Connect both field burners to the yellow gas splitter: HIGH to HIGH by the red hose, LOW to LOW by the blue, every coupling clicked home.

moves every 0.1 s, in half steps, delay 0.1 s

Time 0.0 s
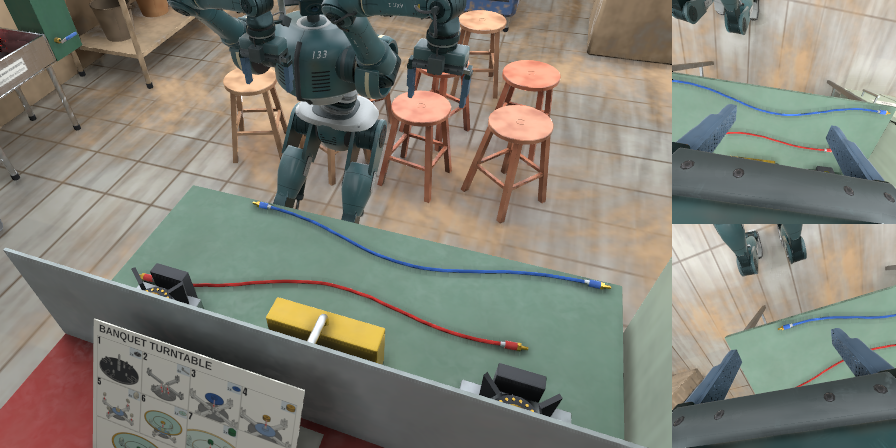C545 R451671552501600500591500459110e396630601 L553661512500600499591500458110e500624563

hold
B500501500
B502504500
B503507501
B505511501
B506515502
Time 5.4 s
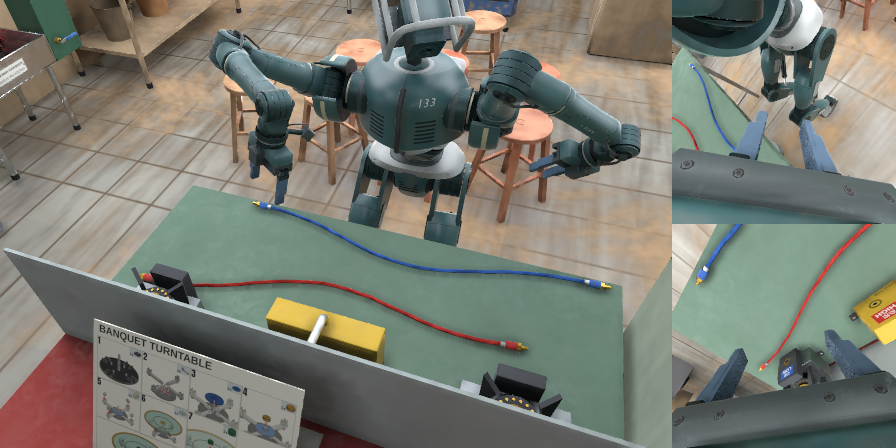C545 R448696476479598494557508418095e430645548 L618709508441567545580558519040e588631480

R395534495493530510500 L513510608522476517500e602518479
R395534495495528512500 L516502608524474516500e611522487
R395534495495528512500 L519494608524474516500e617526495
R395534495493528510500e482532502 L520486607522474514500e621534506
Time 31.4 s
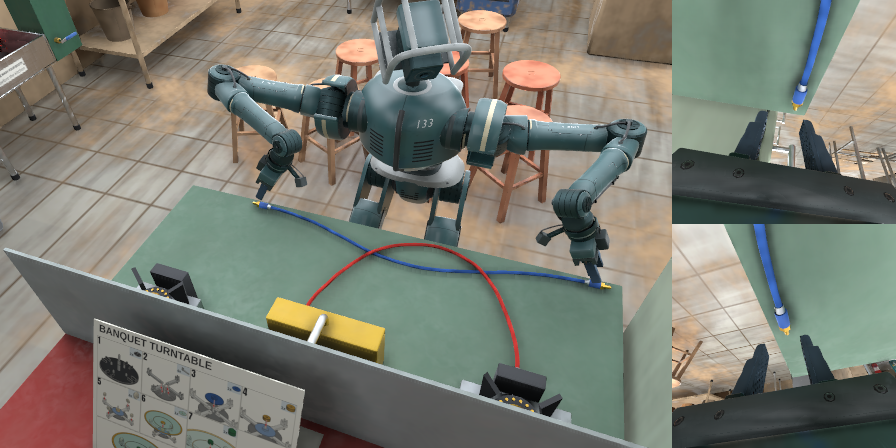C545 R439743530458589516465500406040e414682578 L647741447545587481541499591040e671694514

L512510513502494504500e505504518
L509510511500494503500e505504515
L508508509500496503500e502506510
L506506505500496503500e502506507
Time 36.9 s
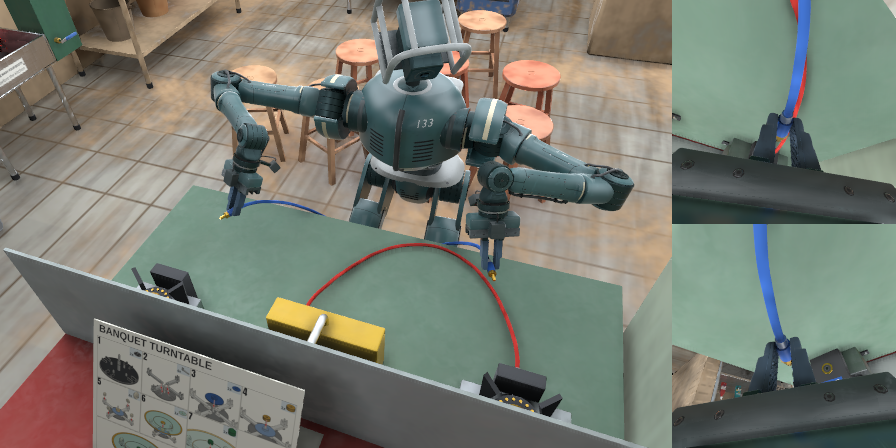C545 R422734498468589468570500429016e413690585 L576734446499589455600500497016e649706476

R479514460499476501500 L393512479500520500500
R479514460499476501500 L391514481499518501500
R479514460500478500500 L394514480499518501500
R479516460500480500500 L393516479499518501500
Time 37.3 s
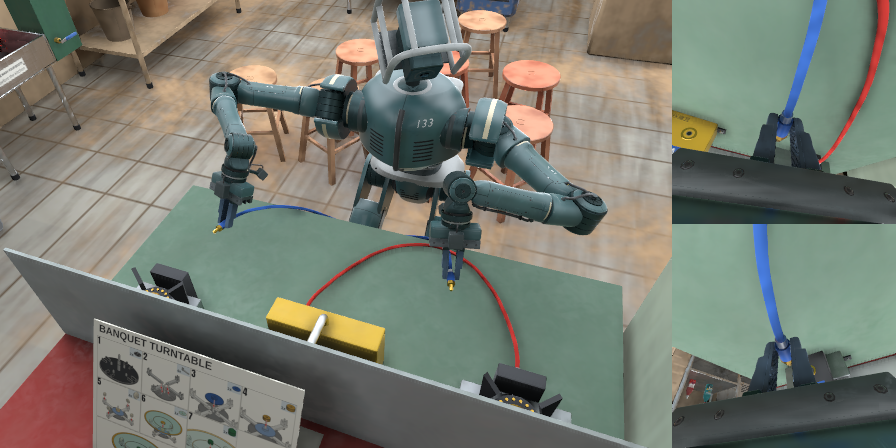C545 R418737490473589463580500441016e413690583 L556737442494589455599500485016e634709466

R478518459500480500500 L392518476499518501500
R479520457500478500500 L397518475500518500500
R478520456500478500500 L401520473500516500500
R479520454500480500500e501490469 L406522470499514501500
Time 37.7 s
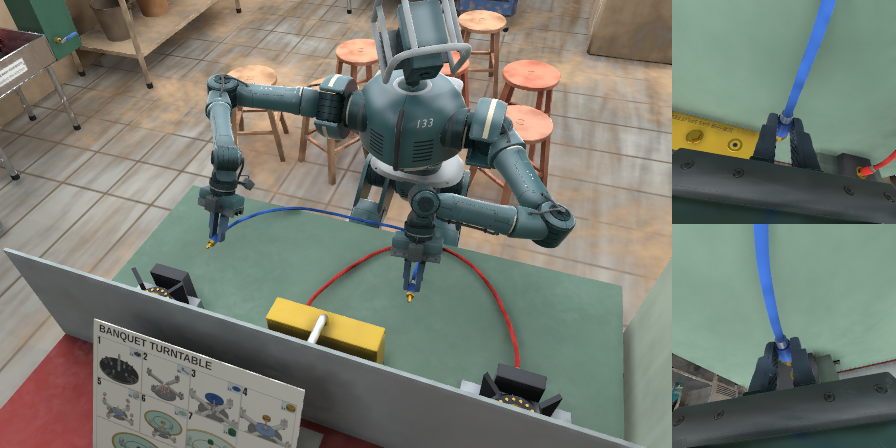C545 R414741481479589460589500454016e413689578 L533740437488589457596499472016e614711458

R479522454500484500500e502490464 L416522468500512503500
R481522456500486500500e503490460 L432520466500508503500
R482522460 L446520465
R484518461 L458520465
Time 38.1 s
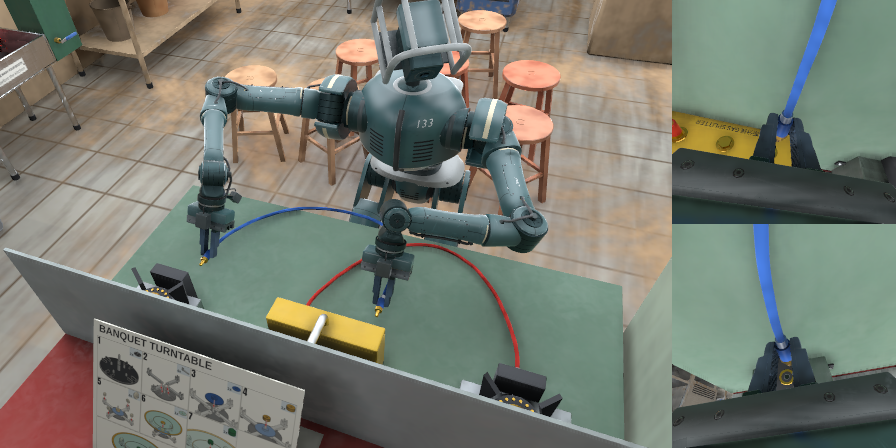C545 R409746471484589458594500465016e413687570 L516745430484589458594500466016e599712456

R487516467 L473518470500500500500
R491512474 L484512475
R496506486 L494506486
R498502496 L498502496
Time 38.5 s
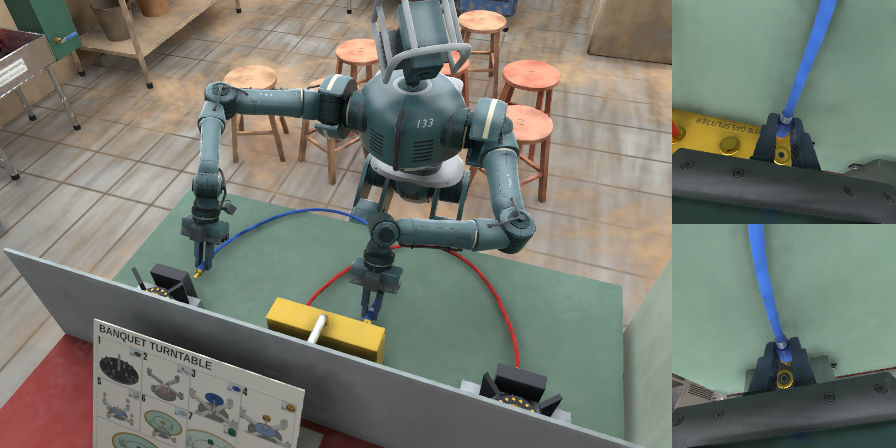C545 R407749465484589458594500465016e414687562 L511748424485589458594500466016e593713457

hold
R499500501500498500500
hold
hold
R496498496 L503498494
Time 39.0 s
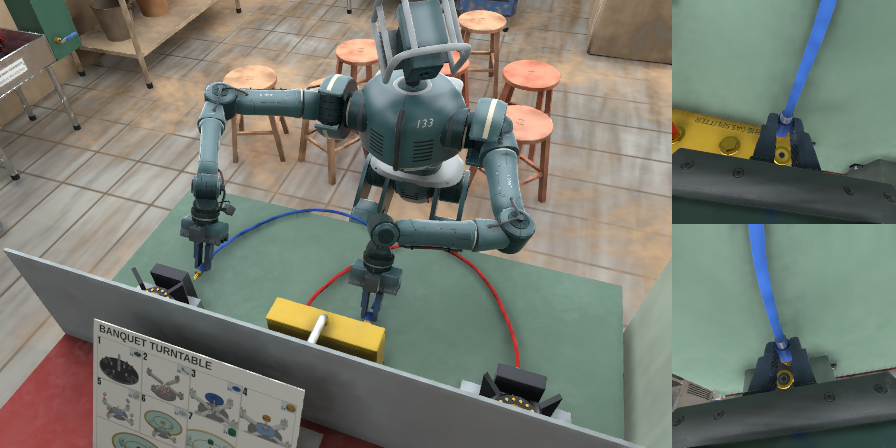C545 R407749465484589457594500466016e414687562 L510748424484589458594500465016e593713457

R488496492 L504494487503500500500
R481494488 L506490481
R478494486503502500500 L506490478503502500500
R479494484 L503492479503502500500
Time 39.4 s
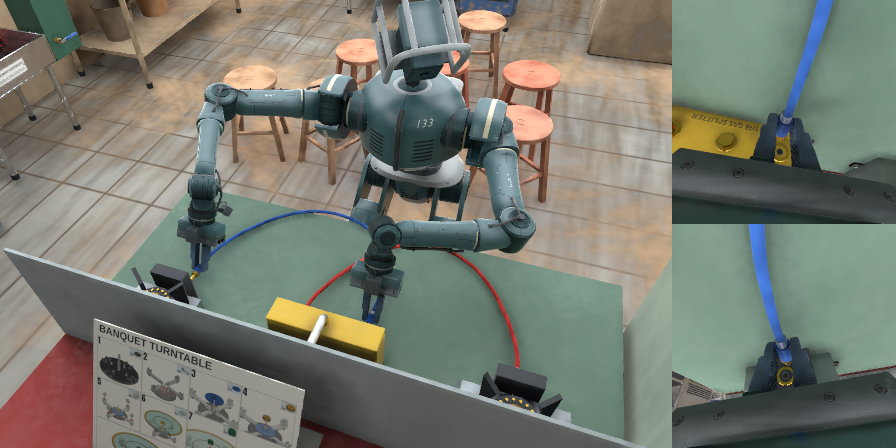C545 R404749463484589458594500465016e415687559 L511747421485590459594500465016e593712456

R485494481 L500494479501500499500
R488496484 L498496482
R492500485 L496498483
R494500486 L496500486
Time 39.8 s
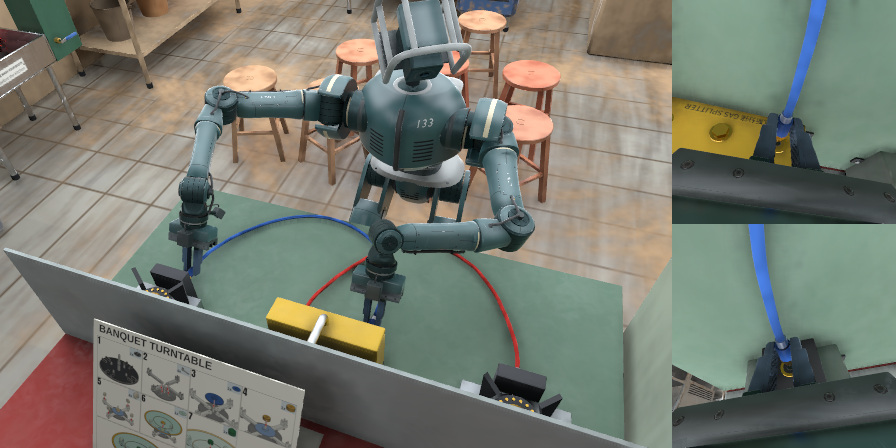C545 R401748459484590459594500465016e415687556 L511746417485590460594500465016e592711456

R494500486 L495500488
R496498486 L495500488
R495498485497500500500 L494500486
R493498483496500502500 L493500483499500501500
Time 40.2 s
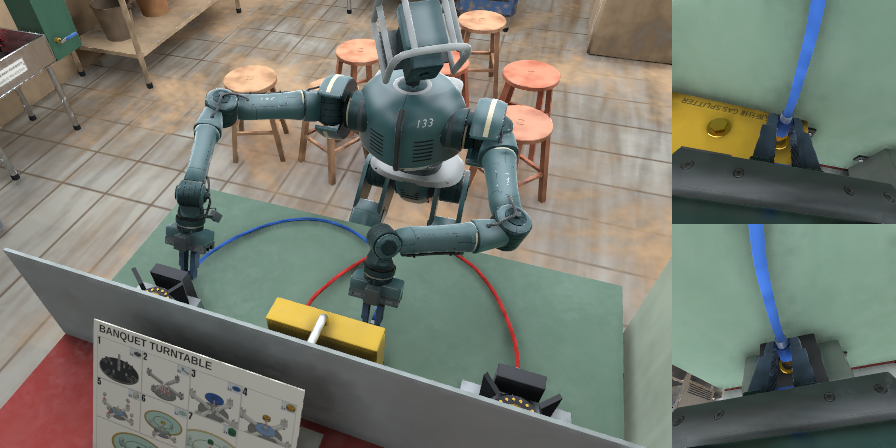C545 R399748457484590459594500465016e416687553 L510746415485591460594500465016e590711456

R492498479 L492500479496500502500
R489498474495500503500 L492500476
R490498472 L490500475495500503500
R488498468492500503500 L488500471
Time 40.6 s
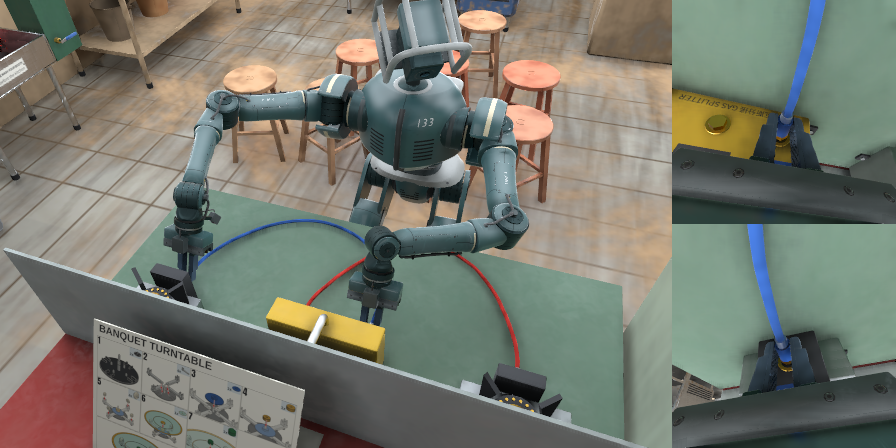C545 R399748455484590459594500465016e417688550 L510746413486591460594499465016e588710457

R488498465 L487500467493500505500
R487498464 L487500467
R485498463489500503500 L488498468490500505500
R487498464 L488498468
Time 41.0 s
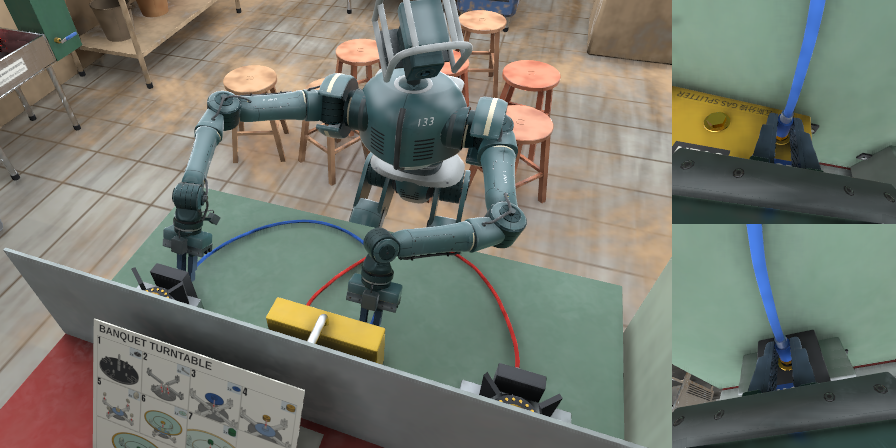C545 R398748454484590459594500465016e417688549 L509746412486591461594499465016e587710457

hold
hold
R493498481493500502500 L493500481493500505500
R497500492496500502500 L497500492497500503500
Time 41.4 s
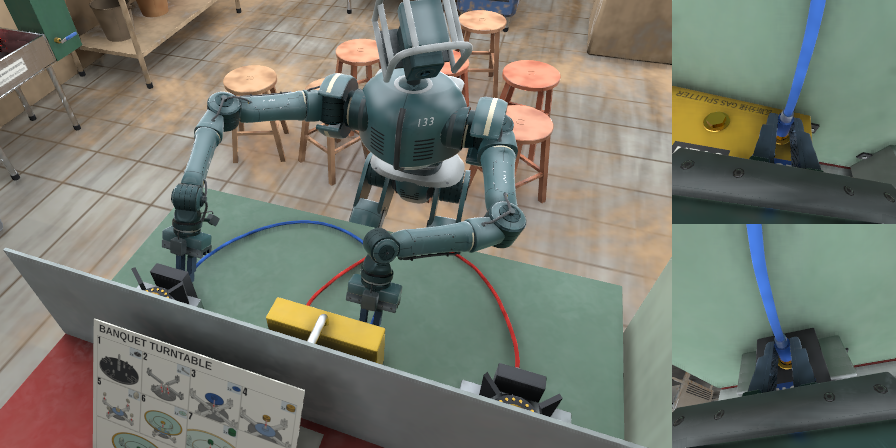C545 R398748454484590459594500465016e417688548 L509746412486591460594499465016e587710457

R501500501499500501500 L500500503500500503500
R503500508500500500500 L505500510501500501500
R505500510 L503500511503500500500
hold
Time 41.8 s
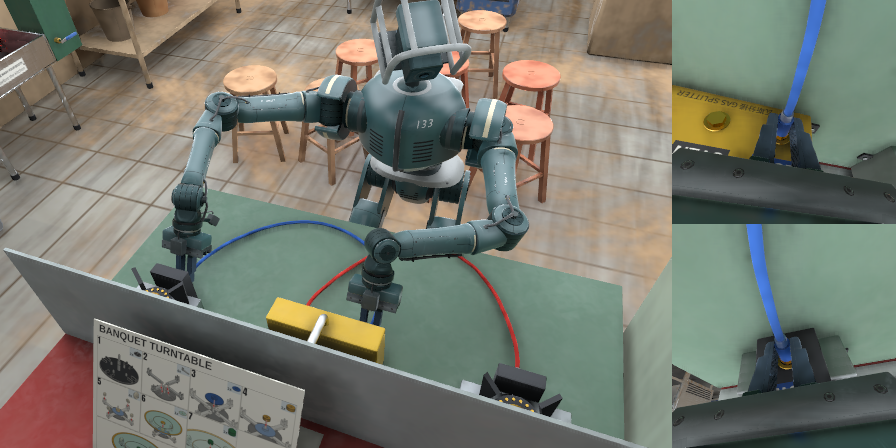C545 R398748454484590459594500465016e417688550 L509746412485590460594500465016e588710456

hold
R503500505501500499524 L503500505501500499524
R503498503500500500500 L502498504
R502482507e500486506 L502482507500500500500
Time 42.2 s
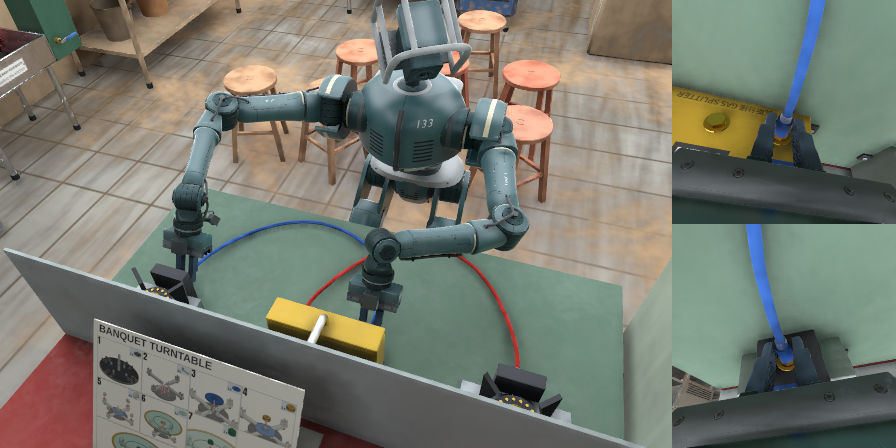C545 R399748454484590458594500465030e417688551 L510746412485590460594500465029e588710456

R504466514 L505466512
R510446528 L511446526
R515432540501500499530 L515432537500500500530
R518426549 L517424547
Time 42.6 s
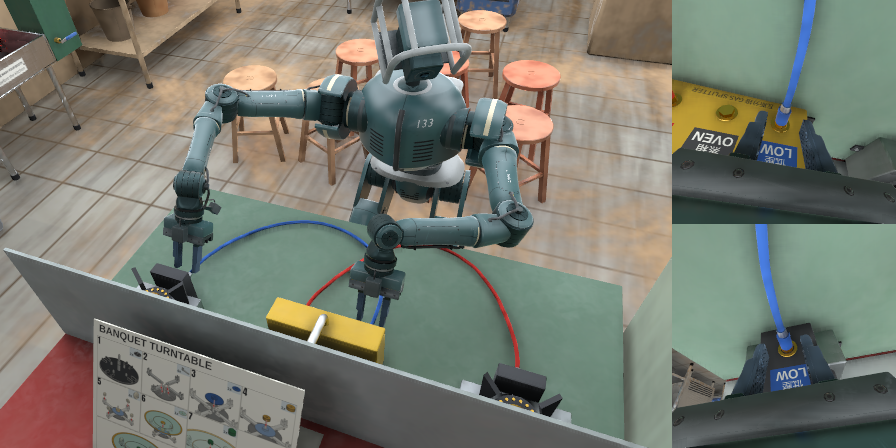C545 R400739459484589458594500465045e416684555 L511738416485590460594500465045e590707456

R518426551500500500500 L517426550e513472498
R518438549 L518436549e508478500
R515448543 L515448543e506478500
R513460536 L512458535e510468501
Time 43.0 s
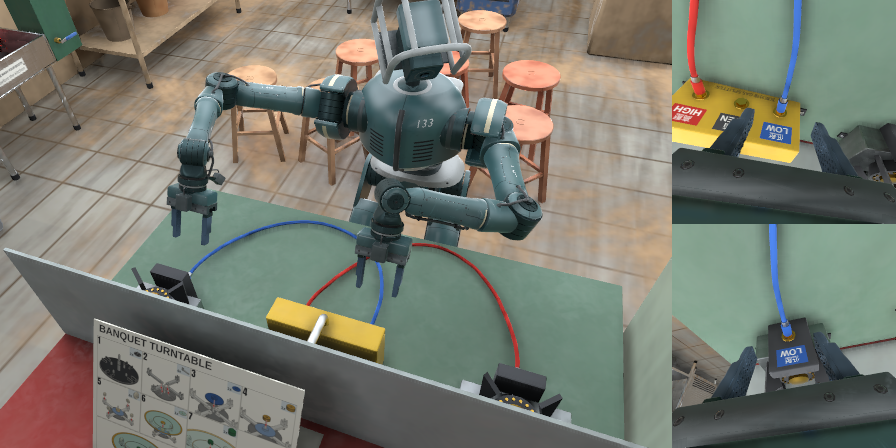C545 R404723470484589458594501465070e415681568 L515722428485590460594500465070e594700456

R510468528 L510468528e514462502
R505484515 L507484517
hold
hold
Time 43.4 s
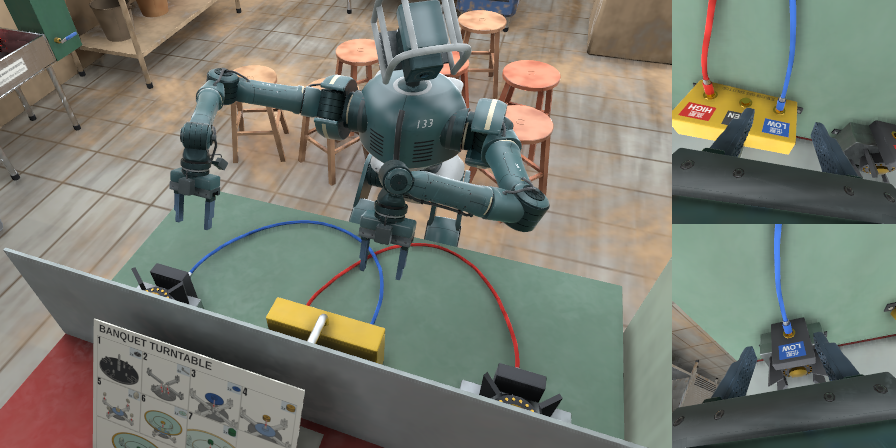C545 R406719474484589458594500465070e415681571 L517717432485590460594500465070e595695456

hold
R500500500
hold
hold
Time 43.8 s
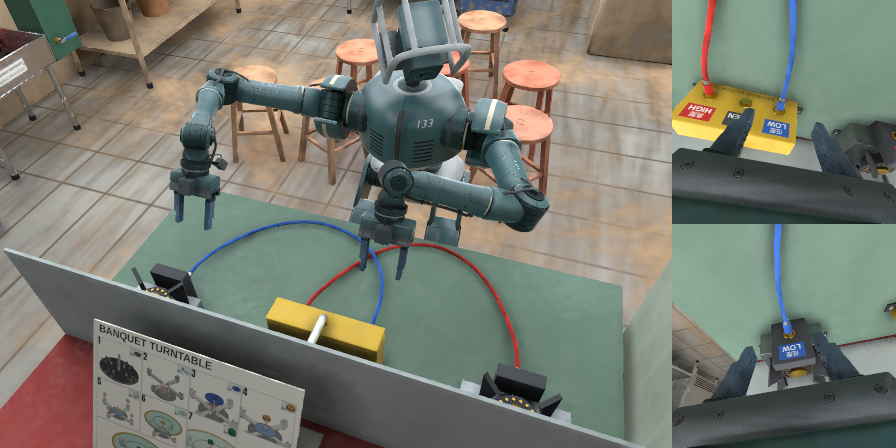C545 R406719474484590458594500465070e415681571 L517717432485590460594500465070e595695456

hold
hold
hold
hold
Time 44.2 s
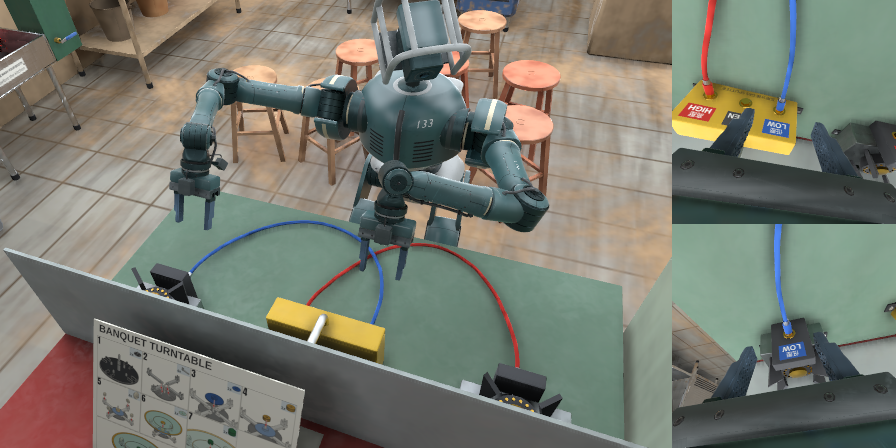C545 R406719474484590458594500465070e415681571 L517718432485590460594500465070e595695456

done
